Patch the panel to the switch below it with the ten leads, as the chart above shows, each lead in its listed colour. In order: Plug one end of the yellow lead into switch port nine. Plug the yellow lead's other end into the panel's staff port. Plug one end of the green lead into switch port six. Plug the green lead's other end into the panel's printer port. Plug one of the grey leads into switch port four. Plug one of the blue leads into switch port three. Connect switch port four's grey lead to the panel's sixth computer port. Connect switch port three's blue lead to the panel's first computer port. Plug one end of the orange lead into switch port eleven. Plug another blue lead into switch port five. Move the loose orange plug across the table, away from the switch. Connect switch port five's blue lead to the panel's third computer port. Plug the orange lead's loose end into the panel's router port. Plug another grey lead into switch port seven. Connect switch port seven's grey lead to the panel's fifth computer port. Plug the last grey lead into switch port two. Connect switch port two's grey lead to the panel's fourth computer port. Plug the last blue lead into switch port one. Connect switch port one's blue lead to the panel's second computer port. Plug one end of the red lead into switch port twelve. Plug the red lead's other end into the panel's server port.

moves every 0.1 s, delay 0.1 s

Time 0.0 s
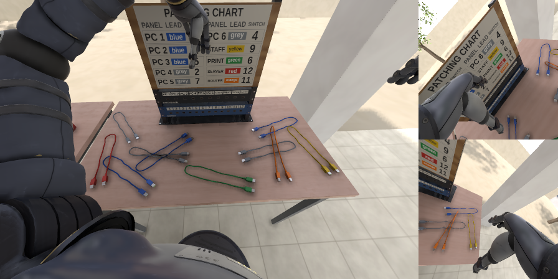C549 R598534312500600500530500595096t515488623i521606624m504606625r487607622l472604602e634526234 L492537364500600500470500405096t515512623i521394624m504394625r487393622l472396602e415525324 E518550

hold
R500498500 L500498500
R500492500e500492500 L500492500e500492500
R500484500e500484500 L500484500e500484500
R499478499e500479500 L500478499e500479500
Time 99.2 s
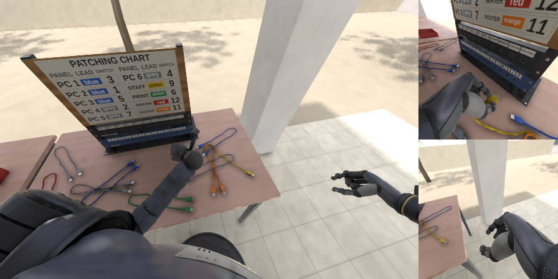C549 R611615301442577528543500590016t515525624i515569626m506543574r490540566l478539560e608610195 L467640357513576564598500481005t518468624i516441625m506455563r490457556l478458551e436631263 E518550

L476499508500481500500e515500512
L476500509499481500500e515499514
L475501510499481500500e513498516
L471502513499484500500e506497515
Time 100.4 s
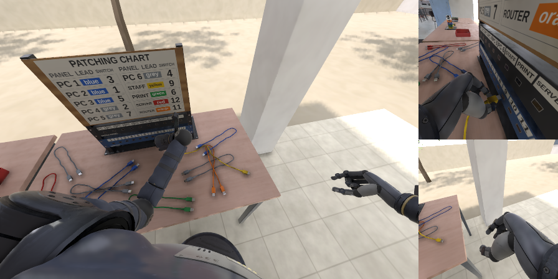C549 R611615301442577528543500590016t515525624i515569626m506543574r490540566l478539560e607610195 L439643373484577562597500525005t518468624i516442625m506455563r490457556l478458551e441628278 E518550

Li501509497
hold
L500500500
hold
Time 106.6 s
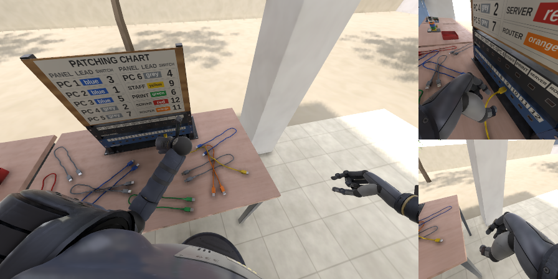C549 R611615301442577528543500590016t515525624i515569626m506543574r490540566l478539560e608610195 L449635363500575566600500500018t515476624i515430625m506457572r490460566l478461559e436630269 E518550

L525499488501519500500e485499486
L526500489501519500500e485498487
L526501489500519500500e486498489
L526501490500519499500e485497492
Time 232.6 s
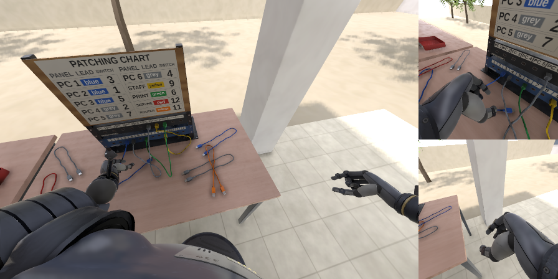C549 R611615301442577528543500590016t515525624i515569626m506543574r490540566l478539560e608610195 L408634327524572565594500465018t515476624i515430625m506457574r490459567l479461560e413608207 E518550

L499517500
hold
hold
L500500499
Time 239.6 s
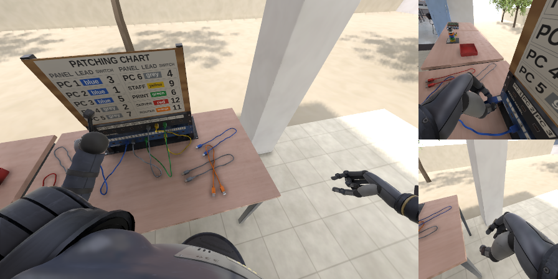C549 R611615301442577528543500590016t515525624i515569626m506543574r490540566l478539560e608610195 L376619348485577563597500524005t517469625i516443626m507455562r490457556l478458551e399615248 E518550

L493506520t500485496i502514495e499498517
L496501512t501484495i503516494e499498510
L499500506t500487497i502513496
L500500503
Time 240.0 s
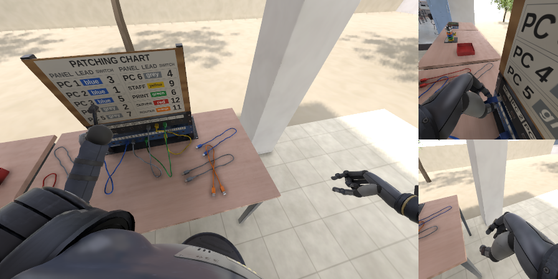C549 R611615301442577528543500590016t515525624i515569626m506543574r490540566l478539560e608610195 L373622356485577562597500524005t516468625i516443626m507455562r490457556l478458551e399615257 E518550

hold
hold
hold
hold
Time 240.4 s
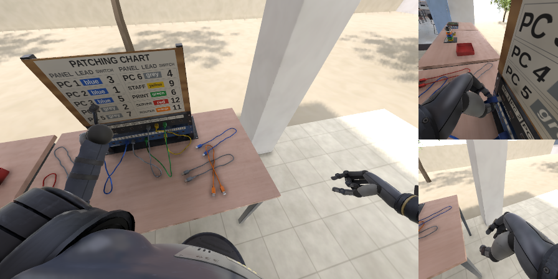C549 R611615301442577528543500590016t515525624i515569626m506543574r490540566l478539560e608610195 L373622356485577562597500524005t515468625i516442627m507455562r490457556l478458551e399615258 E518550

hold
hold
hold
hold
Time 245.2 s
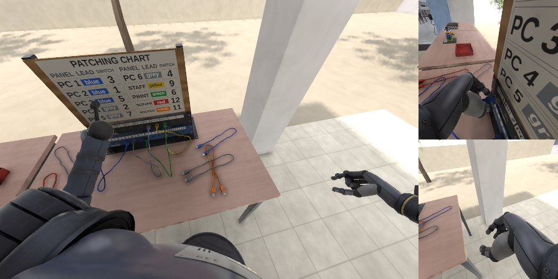C549 R611615301442577528543500590016t515525624i515569626m506543574r490540566l478539560e608610196 L373621360485577562597500524003t511466624i517442627m507455562r490457556l478458551e398614262 E518550

L502501497t513479492
L501500499
Lt505478492i503523490
R499500500 L499500499
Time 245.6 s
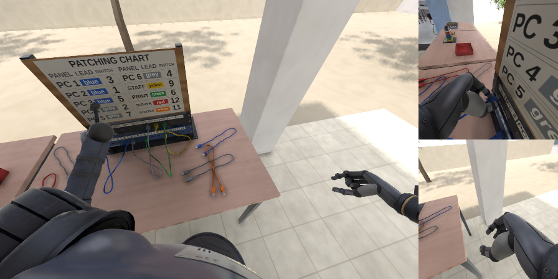C549 R611615301442577528543500590016t515525624i515569626m506543574r490540566l478539560e607610195 L374621358485577562597500524004t521468625i517443627m507455562r490457556l478458551e399615260 E518550

R499500501 L498500500t500478492
Lt497483495i503516494
Lt495488497i502512496
R501500499 L501499501t495488497
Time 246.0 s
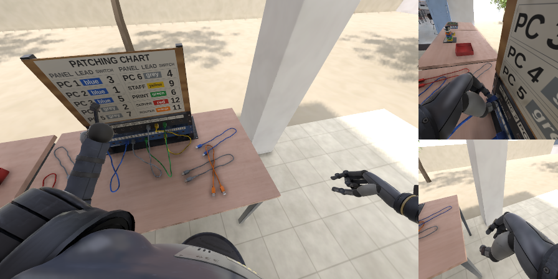C549 R611615301442577528543500590016t515525624i515569626m506543574r490540566l478539560e608610195 L373621358485577562597500524004t521468625i516443626m507455562r490457556l478458551e399615260 E518550

hold
Lt499487496
hold
hold
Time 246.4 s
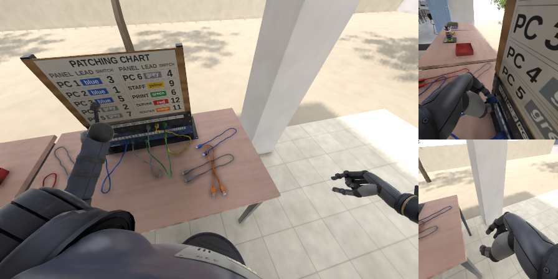C549 R611615301442577528543500590016t515525624i515569626m506543574r490540566l478539560e608610195 L374621358485577562597500524005t516468625i516443626m507455562r490457556l478458551e399615260 E518550

hold
hold
hold
L501500497
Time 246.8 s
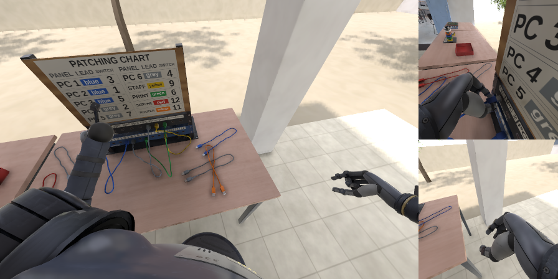C549 R611615301442577528543500590016t515525624i515569626m506543574r490540566l478539560e608610195 L374621358485577562597500524005t516468625i516443626m507455562r490457556l478458551e399615260 E518550

L501501496499500500500
L500500500
L499500504e496497505
L499500506
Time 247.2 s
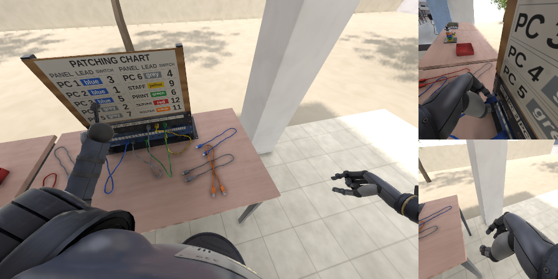C549 R611615301442577528543500590016t515525624i515569626m506543574r490540566l478539560e608610195 L374621358485577561597500524005t516468625i516443626m507455562r490457556l478458551e399615260 E518550

L499500506
L499499506
L499499506t500486496i502514495
L499500506t501484495i503516494
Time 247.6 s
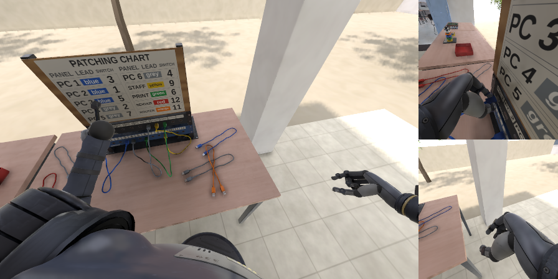C549 R611615301442577528543500590016t515525624i515569626m506543574r490540566l478539560e608610195 L373621360485578561597500524005t515468625i516443626m507455562r490457556l478458551e398614262 E518550

Lt502483495i503518494
Lt503481494i503520492
L500500502t504479493i504522491
Lt504478492i504524490
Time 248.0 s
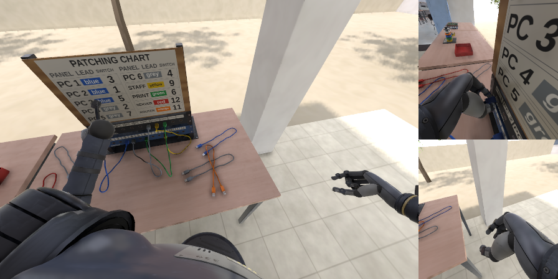C549 R611615301442577528543500590016t515525624i515569626m506543574r490540566l478539560e608610195 L373621361485578561597500524004t514468625i516443626m507455562r490457556l478458551e398614263 E518550

Lt504477492
hold
R500500501 Lt504479493i502524490
hold
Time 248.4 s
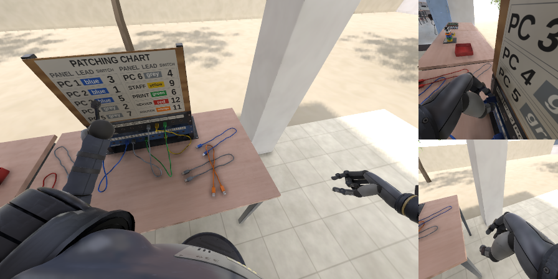C549 R611615301442577528543500590016t515525624i515569626m506543574r490540566l478539560e608610195 L373621361485578561597500525004t515467625i519442627m507455562r490457556l478458551e398614263 E518550

hold
hold
hold
hold
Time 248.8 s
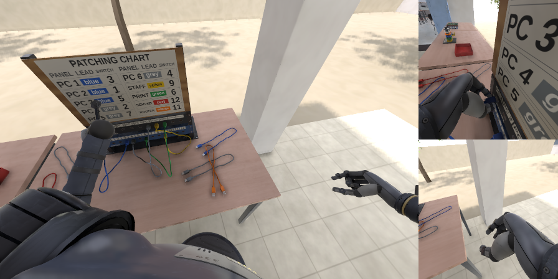C549 R611615301442577528543500590016t515525624i515569626m506543574r490540566l478539560e608610195 L373621361485578561597500524004t514467625i516442627m507455562r490457556l478458551e398614263 E518550

Li504523491
Lt502490497i502511496
L501500501t500501500i499500500
Lt500502500i499499500
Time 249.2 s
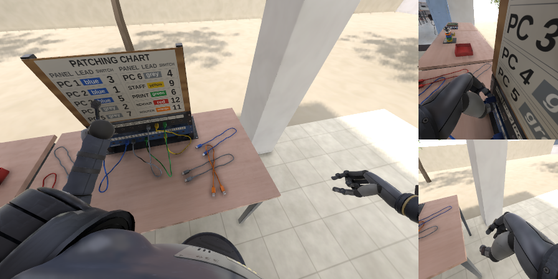C549 R611615301442577528543500590016t515525624i515569626m506543574r490540566l478539560e608610195 L373621361485578561597500524005t514467625i516442627m507455562r490457556l478458551e398614263 E518550

L501501500t500503500i499498500
L502503491501500501500t500504500i499497499
L503504484503500501500t500505500i499493499m500501503r500502502l500501502
L502503487t501501500i500495499m500501504r500503504
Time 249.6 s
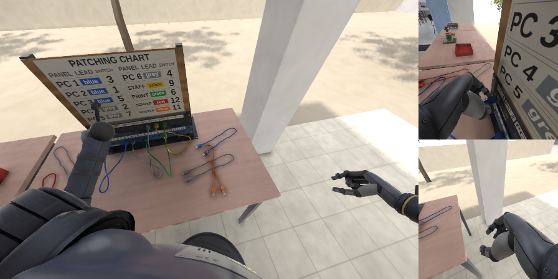C549 R611615301442577528543500590016t515525624i515569626m506543574r490540566l478539560e608610195 L374621358484577562597501524010t514471625i515439626m507455563r490457556l478458551e398614260 E518550

Lt501498499i500498499m500501508r500502507l501502506
Ll500501503
Lm500500503r500500503l501503504
L500500500i500501500m500500502r500500502l501501503
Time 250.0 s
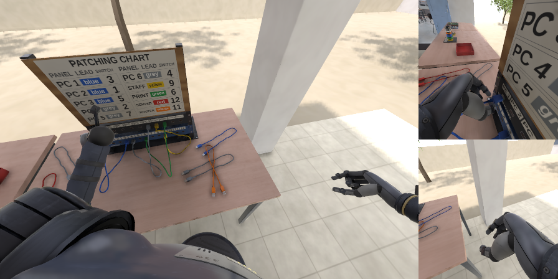C549 R611615301442577528543500590016t515525624i515569626m506543574r490540566l478539560e608610195 L374622356484576563597500524010t515470624i515435625m507456570r490459563l478460556e399616257 E518550

Lm499500502r500500502
Lt500497500i500505500m499500504r500500503l500499502
hold
L500501501t500497500i500505500m500500502l500500501
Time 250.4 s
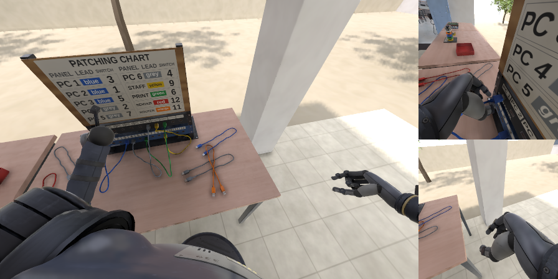C549 R611615301442577528543500590016t515525624i515569626m506543574r490540566l478539560e608610195 L374622356484576563597500524007t515469624i515438626m506457573r490460566l479461559e399616257 E518550

Lt500497500i501505500
Lt500497500i501505500
Lt500502500i501505500
Lt501497499i501505498
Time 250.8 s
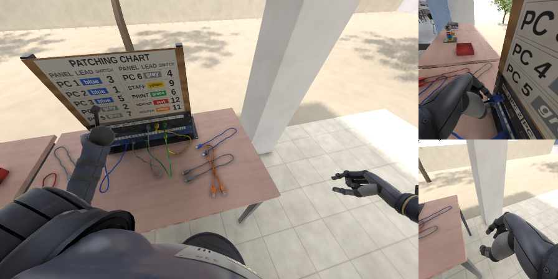C549 R611615301442577528543500590016t515525624i515569626m506543574r490540566l478539560e608610195 L374622356484576563597500524002t515466624i516442626m506457574r490460566l479461560e399616257 E518550

Lt501494498i501507497m500500498r500500498l500500498
Lt501492498i501507497m500500497r500500497
Li501507498m500500497l501500497
Lt501492498i501508497m500500497r500500497
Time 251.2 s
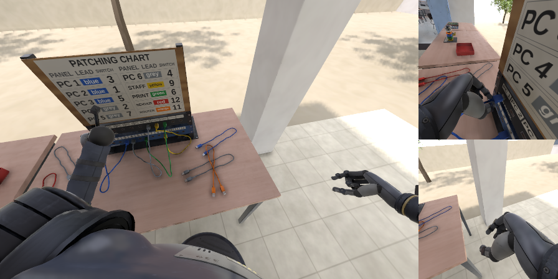C549 R611615301442577528543500590016t515525624i515569626m506543574r490540566l478539560e608610195 L374622356484576563597500524000t515465624i516445625m506456572r490460564l479461558e400616257 E518550

Lt501491498i502509497m500500497r500500497l501499497
Lt501490497i502510496m500500497r500500497
Lt501489497i502511496m500500497r500500497l500500498
L500499503t501488496i502512495m500500497r500499498l500499498
L500499506t501487496i502513495m500500497
L500499509t502486495i503514494r499499499l500499499
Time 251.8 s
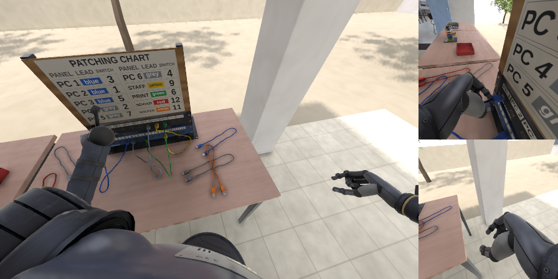C549 R611615301442577528543500590016t515525624i515569626m506543574r490540566l478539560e608610195 L374622356484576563597500524000t515464624i517446625m506456567r490460560l479460554e400616257 E518550

L500499513t502485495i502515494r499499499e498497510
L501500516t503484494i503517493e498496512
L502501517t503484494i503518492r500499499
L502500516t504483494i504519492m500499499
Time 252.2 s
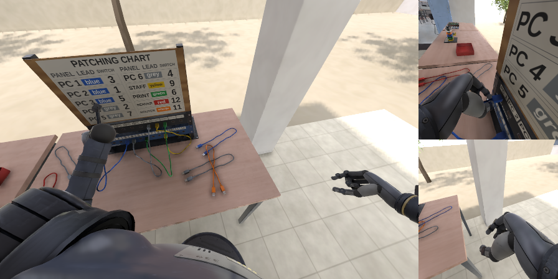C549 R611615302442576528543500590016t515525624i515569626m506543574r490540566l478539560e608610196 L374622359483576562597500525000t514463623i516445625m506456565r490458559l478459553e399615261 E518550

L501500517t503482493i503521491r500499499l500500499
R500502505 L501501516t503481492i504521490
R500502504 Lt504480492i505523490m500500499r500499499
Lt504479492i505524489r500500499l500499499
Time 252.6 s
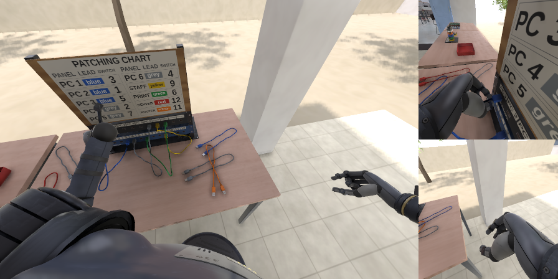C549 R611615302442576528543500590016t515525624i515569626m506543574r490540566l478539560e607610197 L374622360483577562597500526000t513462623i516445625m506455564r490458558l478459552e399615263 E518550

hold
hold
Lt504479491i505526488m500500499r500499499
R499501506 L499501511t504482492i504523490m500499500r500499500
L498501502t503495497i502509496m500500502r500502503l500501501
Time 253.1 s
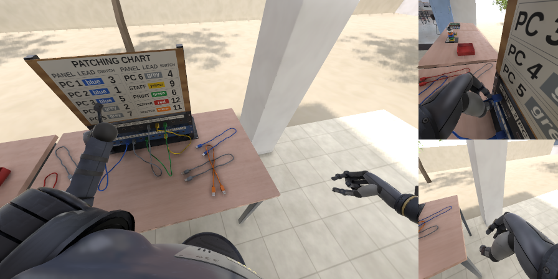C549 R611615302442576528543500590016t515525624i515569626m506543574r490540566l478539560e607610197 L374622360483577562597500526000t513461623i516444625m506455564r490457557l478458551e399615263 E518550

L499499497t502509501i500492500m500501507r500504505l501501504
L501496496t500513501i498486500m500502509r500504506l501502505
R500500501 L502489491501502500500t500515501i498485500m500501507r500501506
L502482484500504500500t500509501m500501504r500499504e492495486
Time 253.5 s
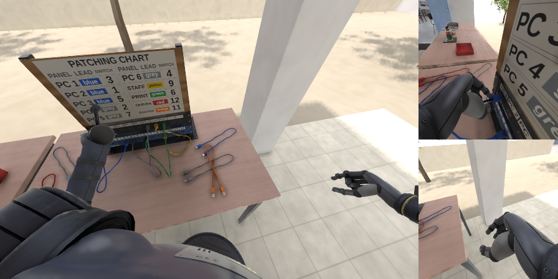C549 R611615301442577528543500590016t515525624i515569626m506543574r490540566l478539560e608610194 L374621356484576563597500524006t515468624i516438625m506456570r490461561l478460555e400615257 E518550

R499500500 L503479482500509500500t500503500i500497500m500500502r500499503l500500502e489492479
L503481484500515500500i500501500e490492473
L506486487500518500500t500499500l500500502e492492470
R501500500 L511489488501519500500
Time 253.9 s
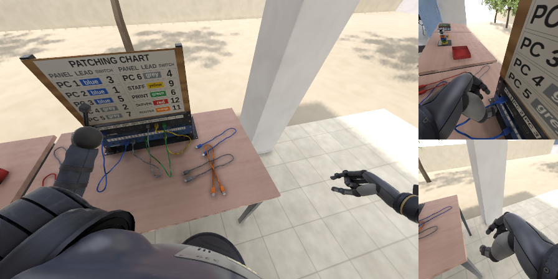C549 R611615302442577528543500590016t515525624i515569626m506543574r490540566l478539560e608610195 L376613350493576565599500511019t515476624i515429625m506457574r490460566l478460558e396613249 E518550

L515493489501519500500
R501500499 L517497491500519500500l500500501
L518500494500519500500
L519502494500519500500
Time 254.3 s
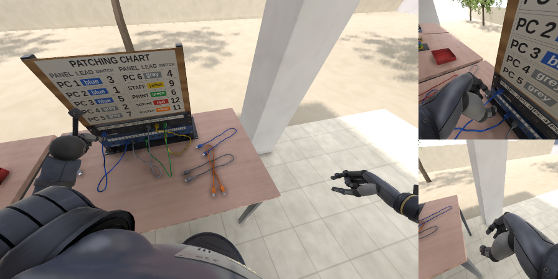C549 R611615302442577528543500590016t515525624i515569626m506543574r490540566l478539560e607610195 L382610345511575565598500482018t515476624i515430625m506457574r490460566l478460559e395610237 E518550

R500500500 L519503494500519499500l501501500e495488478
L518503495501519499500e494486479
L518504496501519500500e494485482
L519504496500519500500
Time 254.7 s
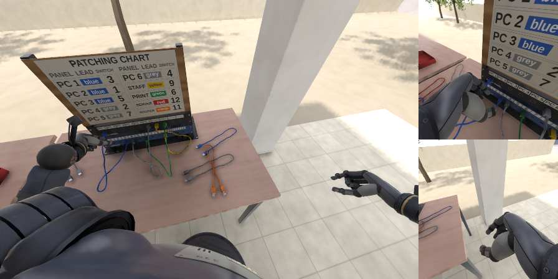C549 R611615301442577528543500590016t515525624i515569626m506543574r490540566l478539560e608610195 L392611343530575559589500455018t515476624i515430625m506457574r490460566l479461559e393605228 E518550

R500500500 L519504497500519499500
L518504497500519499500
L518504497500519500500
L519505497500519500500e494491498
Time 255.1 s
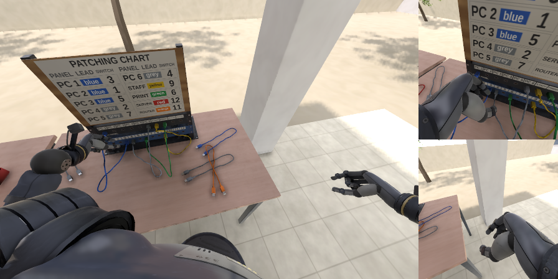C549 R611615301442577528543500590016t515525624i515569626m506543574r490540566l478539560e608610195 L401613341546575548573500431018t515476624i515430625m506457574r490460566l479461559e389598223 E518550

L520505497501519499500e498498501
L520504497501519499500e500503504
L520504497500519500500e498503507
L520504498500519500500e494497510
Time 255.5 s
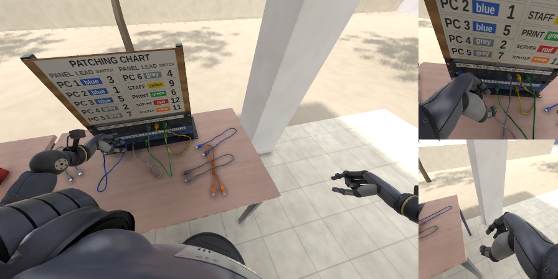C549 R611615301442577528543500590016t515525624i515569626m506543574r490540566l478539560e608610195 L410615339558574534550500413018t515476624i515430625m506457574r490460566l479461559e388596223 E518550

L520504498500519500500e491493511
L520504498500519500500
L520504497500519499500
L520503498500519499500
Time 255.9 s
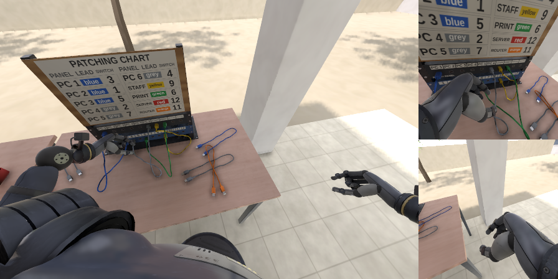C549 R611615301442577528543500590016t515525624i515569626m506543574r490540566l478539560e608610195 L419617338565574516523500403018t515476624i515430625m506457574r490460566l479461559e384594227 E518550

L521503498500519500500
L521504498500519500500
L521504498500519500500
L521503498500519500500
